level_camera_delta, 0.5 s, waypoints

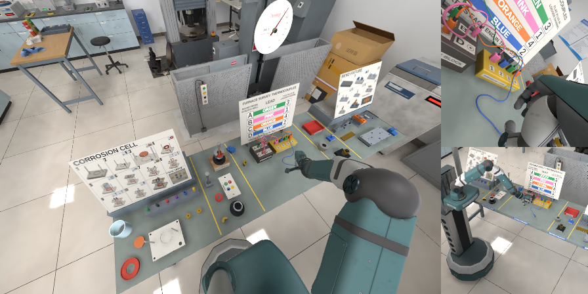R 442 755 417, 23 97 12, 19 -16 97, 13, tips 17 27 106, 18 67 108, 6 43 74. Base. Head 65 55. Camera 848, 0 82 57, 100 0 0

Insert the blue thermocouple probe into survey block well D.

R598535509479482476499t500500500i500500500m500500500 B500500500
